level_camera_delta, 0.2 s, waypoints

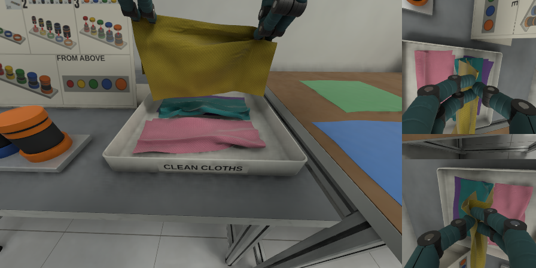R 106 9 292, -12 93 34, 3 35 -94, 0, tips 0 0 144, 12 10 147, -12 16 144. L -86 -8 267, -12 93 34, -3 -35 94, 0, tips 0 14 143, 12 1 143, -12 4 144. Base. Head 0 40. Camera 196, 0 64 77, 100 0 0

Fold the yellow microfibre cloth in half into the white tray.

R500515500500498504500t500512494i500487494m500496499 L502508498500500501500t500494497i500502499m500507496 B500500500 E502499
